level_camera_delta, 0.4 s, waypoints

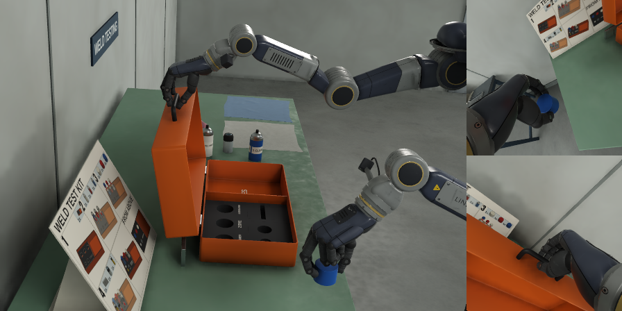R -118 499 1463, -27 96 0, -96 -27 0, 8, tips 14 34 125, 22 57 125, 4 56 126, -13 59 121, -27 56 109. L 219 625 939, 0 100 0, 98 0 18, 37, tips 15 -20 124, 24 -72 125, 6 -72 126, -10 -43 56, -22 -42 51. Base. Camera 837, 3 40 92, 100 -7 0

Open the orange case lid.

R502501501500500499531t501486499i500516500m500519499r500514500l500515501 L500500500500500500485t501486497i499508498m500507498r499500500l500500500 B500500500
